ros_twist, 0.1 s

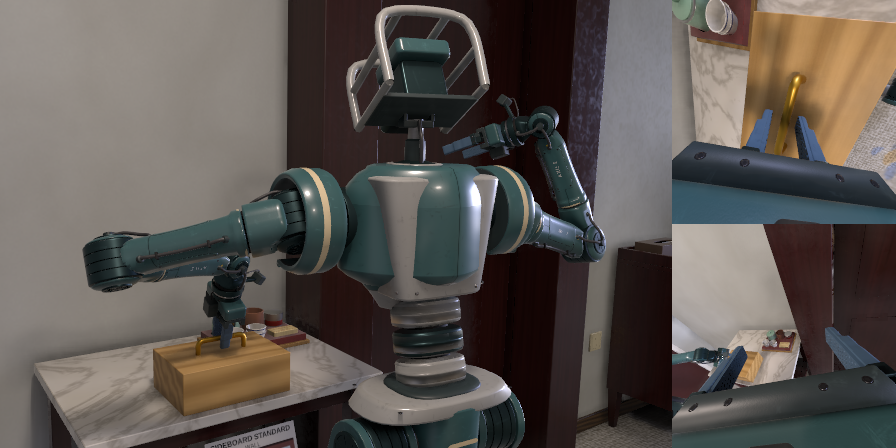R 294 -322 537, 82 46 -35, 45 -89 -10, 110. L 402 239 122, 41 -3 -91, -91 -8 -41, 33. Base. Camera -924 697 582, 86 -48 -14, -49 -87 2

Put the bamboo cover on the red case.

right_twist: {linear: {x: 0.000, y: 0.000, z: 0.000}, angular: {x: 0.00, y: 0.00, z: 0.00}}
right_gripper: {position: 0.110}
left_twist: {linear: {x: 0.000, y: 0.000, z: 0.000}, angular: {x: 0.00, y: 0.00, z: 0.00}}
left_gripper: {position: 0.033}
cmd_vel: {linear: {x: 0.000, y: 0.000}, angular: {z: 0.00}}
